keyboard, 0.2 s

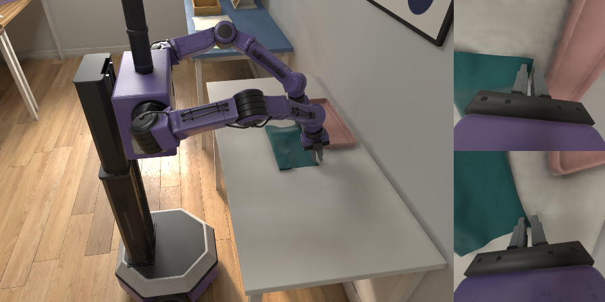R 341 868 992, 25 97 2, 96 -25 10, 14. L 311 861 1217, 23 97 3, 97 -23 10, 13. Base. Camera 893, -1 64 77, 100 1 0

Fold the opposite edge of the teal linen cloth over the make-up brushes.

R> r24 j2 z11 L> d2 r1
